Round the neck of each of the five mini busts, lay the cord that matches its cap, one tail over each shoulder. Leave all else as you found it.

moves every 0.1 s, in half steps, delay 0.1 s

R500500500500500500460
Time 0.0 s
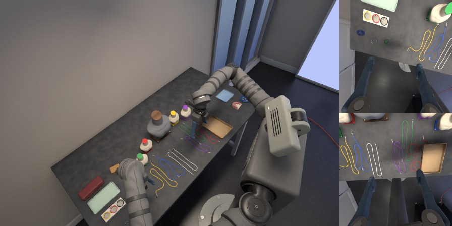C548 R527733423500600500561500579124e579679488 L452735332500600500561500579124e482692257

R490508486498496500460 L494500487
R473518467498490498460 L488500465502500502500
R453532441496480497500 L476500437505500505500
R436544420494474497500 L468500414507500507500
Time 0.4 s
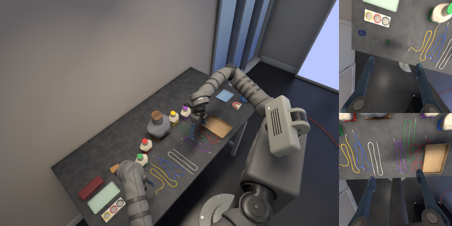C548 R522737418501600499556500583095e574680485 L450735326499600501561500579124e484692254

R424552408492468497460 L463500396507500509500
R419558401490466496460 L460500390506500511500
R416558397490466496460e402540419 L457500383506500511500
R416560395490466496472 L457500383508500512500
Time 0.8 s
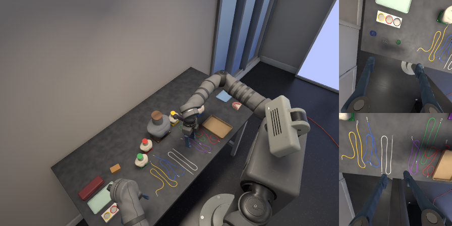C548 R511744404505600495542502591028e558685474 L444735310494600505561500579124e493694241

R414560396490466496500 L458500386508500512500
R414560396490466496500 L461500392507500509500
R416564399490464498500 L465498405505500509500
R419572401490462498500 L470500422505500507500
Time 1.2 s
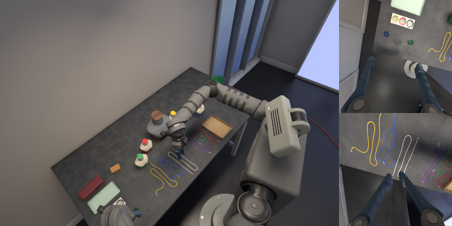C548 R497754387510599491524506597021e544690457 L438735293489599509561500579124e503694232

R426580411492464499500e442550395 L479498444503500507500
R432588420492468499500
R446588436494476499500
R459582453494480501500
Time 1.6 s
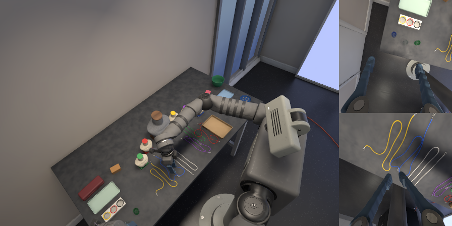C548 R485768374514598489506510599021e535698440 L435735286486598511561500579124e507693229

R475560469496488501500
R486536486
hold
hold
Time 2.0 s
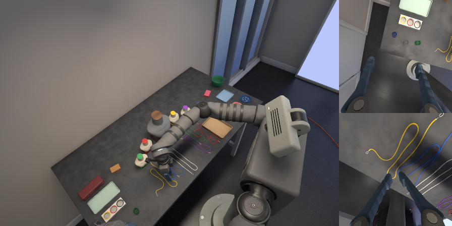C548 R482775370514598488500512599021e533703435 L435735286486598510561500579124e507693229

hold
hold
R518510501
R538522500
R553536501
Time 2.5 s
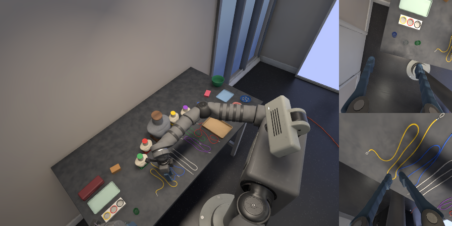C548 R484777370514598488500512599021e534704437 L435735286486598511561500579124e507693229

R553542501
R538540500
R522536500
R510524500
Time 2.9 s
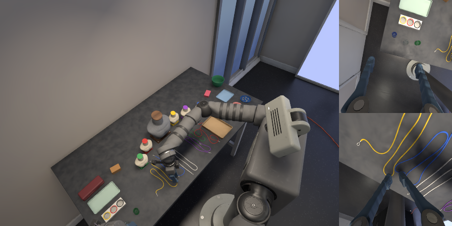C548 R491782370514598488500512599021e536708441 L435735286486598511561500579124e507693229

hold
R500504500500498500500
hold
hold
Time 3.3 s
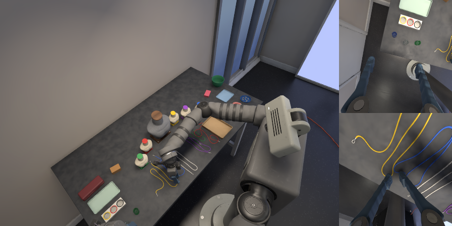C548 R492784370514598488500512599021e536708441 L435735286486598510561500579124e507693229

hold
R500506500
R502510500500502500500
R503510496498508500500
R508508491498516500500
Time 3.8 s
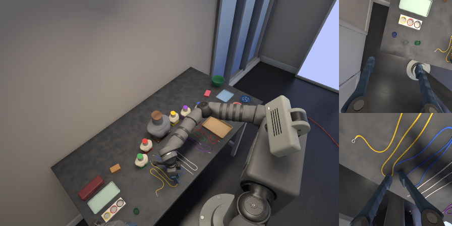C548 R492785370513598488501512599021e536709441 L435735286486598510561500579124e507693229

R513508484498526500500e507528507
R518508477498534500500
R519508473496542499500
R521508469496546499500
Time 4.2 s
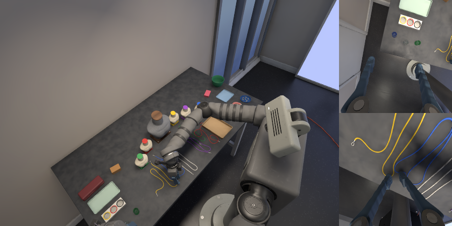C548 R493784367510599486517512598021e537712442 L435735286486598511561500579124e507693229

R521508469496548499500
R521508469496548499500
R523508469496550499500
R523508469494550499500
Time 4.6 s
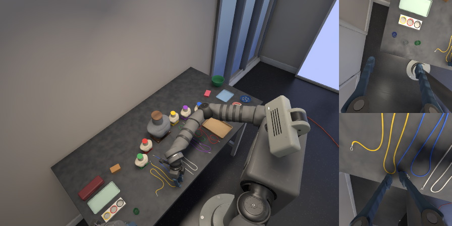C548 R496784363506598483539513591021e539716444 L435735286486598511561500579124e507693229

R523508471496550499500
R523508471496550499500e514542502
R523508473496550499500
R523508473496550499500
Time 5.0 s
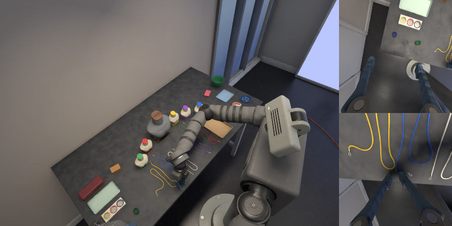C548 R499784359500598481563515576021e540721444 L435735286486598511561500579124e507693229

R522508475496548501500
R520508477496544501500
R517508481496536499500
R514506486496528499500
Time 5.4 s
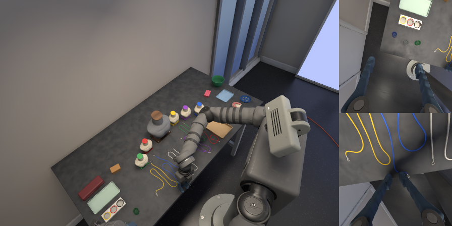C548 R502784355494598480580517558021e542725444 L435735286486598510561500579124e507693229

R514496490
R513486494500504500500
R516484499502490500500
R520486499504478501500
